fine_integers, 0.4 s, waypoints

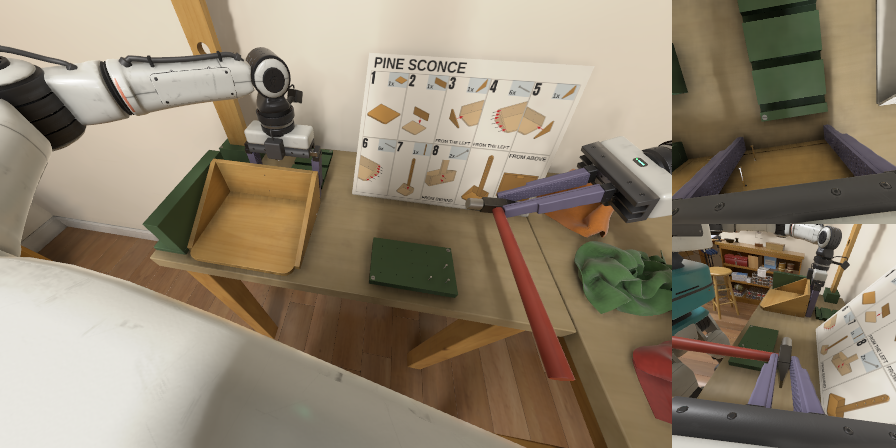R 502 -166 125, -21 84 -50, 97 24 0, 21. L 496 276 17, -2 -1 -100, 16 -99 0, 128. Base. Head 20 52. Camera 141 26 416, 58 21 -79, 34 -94 0
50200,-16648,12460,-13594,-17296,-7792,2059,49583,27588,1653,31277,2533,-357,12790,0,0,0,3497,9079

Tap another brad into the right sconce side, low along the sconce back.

50162,-16642,12441,-13604,-17232,-7729,0,47976,27431,1663,31263,2543,-340,12790,-5,8,1,3478,9075
